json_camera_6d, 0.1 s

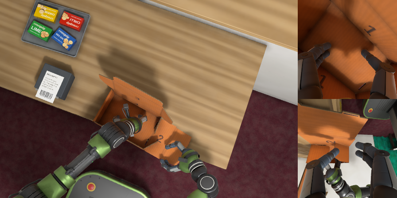R 72 223 1465, -68 -9 72, -22 97 -9, 40, tips 0 -29 146, 12 28 147, -12 28 147. L -79 80 1513, -8 -17 98, 99 -15 6, 76, tips 0 44 145, 12 -47 147, -12 -52 145. Base. Camera 2309, 0 -15 -99
{"right": {"position": [0.072, 0.223, 1.465], "rotation": [0.696, 0.220, 0.683, -0.220, 0.971, -0.089], "gripper": 0.040, "thumb": [0.000, -0.029, 0.146], "index": [0.012, 0.028, 0.147], "middle": [-0.012, 0.028, 0.147]}, "left": {"position": [-0.079, 0.080, 1.513], "rotation": [-0.137, -0.974, -0.181, 0.987, -0.149, 0.058], "gripper": 0.076, "thumb": [0.000, 0.044, 0.145], "index": [0.012, -0.047, 0.147], "middle": [-0.012, -0.052, 0.145]}, "base": [0.000, 0.000, 0.000]}

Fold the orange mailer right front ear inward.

{"right": {"position": [0.037, 0.229, 1.468], "rotation": [0.670, 0.323, 0.668, -0.363, 0.928, -0.085], "gripper": 0.030, "thumb": [0.000, -0.024, 0.146], "index": [0.012, 0.023, 0.147], "middle": [-0.012, 0.023, 0.147]}, "left": {"position": [-0.086, 0.076, 1.507], "rotation": [-0.094, -0.981, -0.167, 0.992, -0.107, 0.073], "gripper": 0.078, "thumb": [0.000, 0.047, 0.145], "index": [0.012, -0.046, 0.146], "middle": [-0.012, -0.048, 0.146]}, "base": [0.000, 0.000, 0.000]}
